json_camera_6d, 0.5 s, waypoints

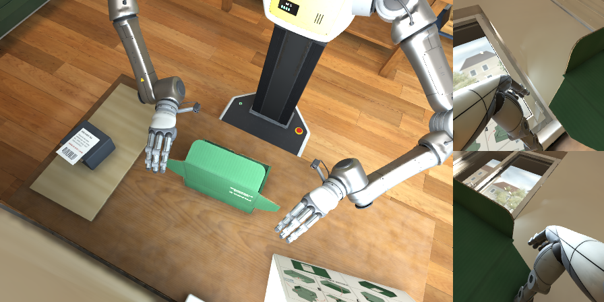R -175 34 850, -12 98 15, 2 15 -99, 104, tips 9 -11 132, 25 112 135, 7 112 135, -11 113 132. L 158 196 799, -66 72 23, 37 4 93, 104, tips 9 10 133, 25 -108 136, 7 -112 136, -11 -113 132. Base. Camera 989, 9 -46 -88
{"right": {"position": [-0.175, 0.034, 0.850], "rotation": [0.993, 0.113, 0.037, 0.019, 0.152, -0.988], "gripper": 0.104, "thumb": [0.009, -0.011, 0.132], "index": [0.025, 0.112, 0.135], "middle": [0.007, 0.112, 0.135], "ring": [-0.011, 0.113, 0.132]}, "left": {"position": [0.158, 0.196, 0.799], "rotation": [-0.658, -0.694, 0.293, 0.369, 0.043, 0.928], "gripper": 0.104, "thumb": [0.009, 0.010, 0.133], "index": [0.025, -0.108, 0.136], "middle": [0.007, -0.112, 0.136], "ring": [-0.011, -0.113, 0.132]}, "base": [0.000, 0.000, 0.000]}

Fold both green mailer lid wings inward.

{"right": {"position": [-0.177, 0.036, 0.851], "rotation": [0.993, 0.114, 0.037, 0.019, 0.153, -0.988], "gripper": 0.103, "thumb": [0.009, -0.010, 0.133], "index": [0.025, 0.112, 0.135], "middle": [0.007, 0.113, 0.135], "ring": [-0.011, 0.112, 0.131]}, "left": {"position": [0.157, 0.197, 0.799], "rotation": [-0.658, -0.693, 0.294, 0.370, 0.042, 0.928], "gripper": 0.104, "thumb": [0.009, 0.010, 0.133], "index": [0.025, -0.112, 0.135], "middle": [0.007, -0.112, 0.136], "ring": [-0.011, -0.113, 0.132]}, "base": [0.000, 0.000, 0.000]}
